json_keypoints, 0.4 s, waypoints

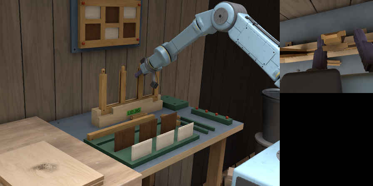R 832 -47 177, 80 1 -61, 0 -100 0, 40. Base. Camera -202 987 511, 67 -68 -28, -70 -71 5
{"arm": {"points": [736.9, -47.9, 249.5, 832.3, -17.1, 177.0, 832.6, -77.3, 176.9]}, "base": [0.0, 0.0, 0.000]}

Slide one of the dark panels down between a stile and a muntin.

{"arm": {"points": [704.2, -44.6, 277.9, 786.1, -13.4, 190.7, 788.1, -73.5, 191.7]}, "base": [0.0, 0.2, 0.000]}
